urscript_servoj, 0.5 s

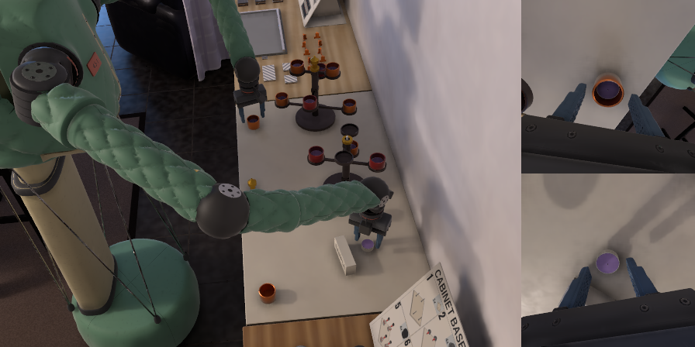R joints 78 41 -108 74 -93 62 -23, 902 -351 38, -1 0 -100, 85 -53 0, 54. L joints 79 54 -118 119 -118 62 0, 589 252 47, 0 0 -100, -96 -26 0, 65. Torso joints 849. Base. Camera 634 -1354 1397, -2 70 -72, 100 -6 -8
servoj([1.3642, 0.7184, -1.8902, 1.2896, -1.6177, 1.0743, -0.3997]) # right
rq_move(130) # right
servoj([1.3748, 0.9406, -2.0547, 2.0805, -2.0541, 1.0793, -0.0080]) # left
rq_move(103) # left
set_torso([0.849])
set_base([0.000, 0.000, 0.0000])

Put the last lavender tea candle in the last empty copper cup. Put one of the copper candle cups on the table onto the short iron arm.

servoj([1.3427, 0.7066, -1.8879, 1.2650, -1.6212, 1.0524, -0.4134]) # right
rq_move(254) # right
servoj([1.3524, 0.9302, -2.0562, 2.0590, -2.0705, 1.0642, -0.0066]) # left
set_base([0.000, 0.000, -0.0002])
